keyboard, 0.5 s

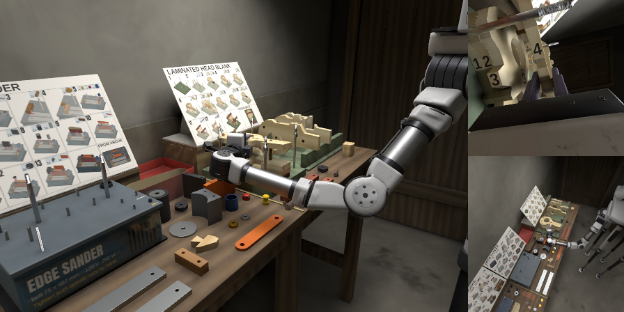R 34 307 1015, 33 0 94, -1 -100 0, 25. Base. Camera 1248, -1 33 94, 100 2 0

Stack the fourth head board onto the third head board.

> a3 f15 s7 k13 j5 z12
